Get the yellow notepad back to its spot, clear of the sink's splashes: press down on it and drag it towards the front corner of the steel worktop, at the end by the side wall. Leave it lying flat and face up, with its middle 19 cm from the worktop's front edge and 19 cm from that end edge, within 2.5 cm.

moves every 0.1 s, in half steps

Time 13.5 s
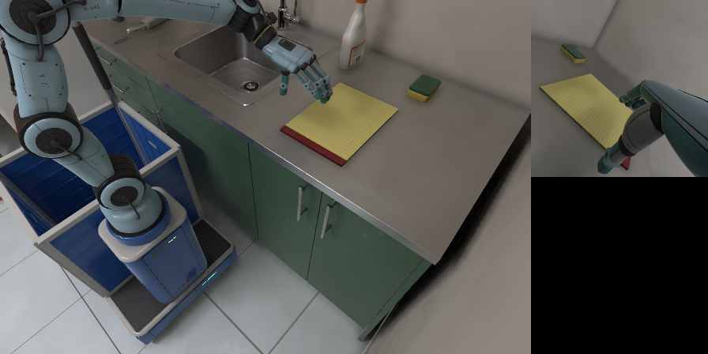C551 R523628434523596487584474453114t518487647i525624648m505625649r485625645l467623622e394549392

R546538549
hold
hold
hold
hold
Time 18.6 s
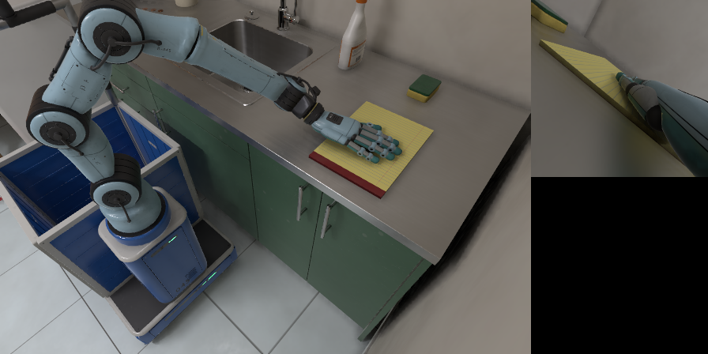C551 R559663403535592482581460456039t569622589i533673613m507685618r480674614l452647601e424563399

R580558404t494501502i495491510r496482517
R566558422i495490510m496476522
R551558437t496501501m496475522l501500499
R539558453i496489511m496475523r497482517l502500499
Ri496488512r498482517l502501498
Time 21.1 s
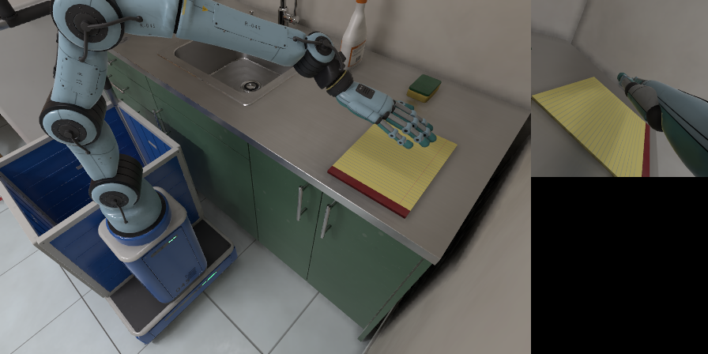C551 R564634393524596487585473455035t566624588i532671616m505682622r479672616l453645604e420552393

hold
hold
hold
hold
hold
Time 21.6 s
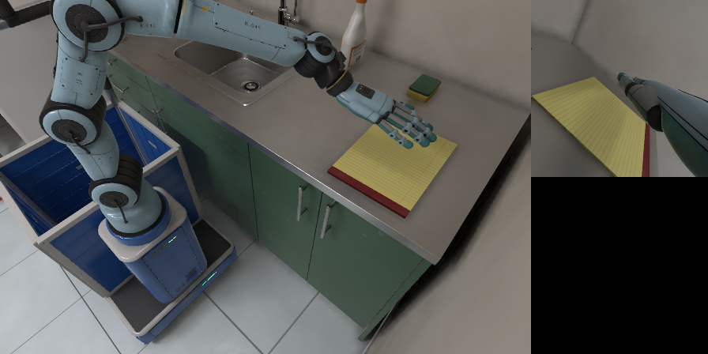C551 R564634393524596487585473455035t566624588i532671616m505682621r479672616l453645604e420552393

hold
hold
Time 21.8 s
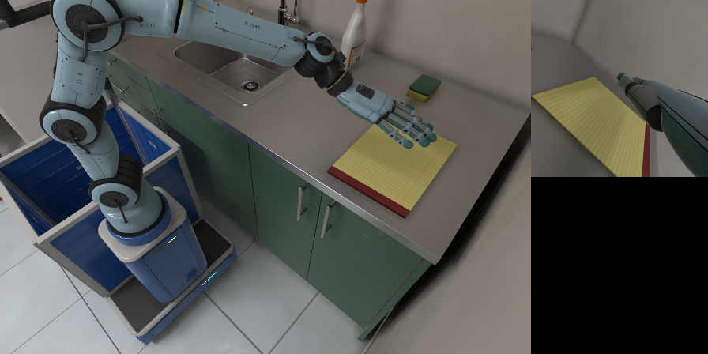C551 R564634393524596487585473455035t566624588i532671616m505682621r479672616l453645604e420552393

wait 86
Rl499502498
Rl499503497
hold
Rl500502498
hold
hold
Rl500499501
hold
Rl500498502
hold
hold
hold
hold
hold
hold
hold
hold
hold
hold
hold
hold
hold
hold
hold
hold
hold
hold
hold
hold
hold
hold
hold
hold
hold
hold
hold
hold
hold
hold
hold
hold
hold
hold
hold
hold
hold
hold
hold
hold
hold
hold
hold
hold
hold
hold
hold
done
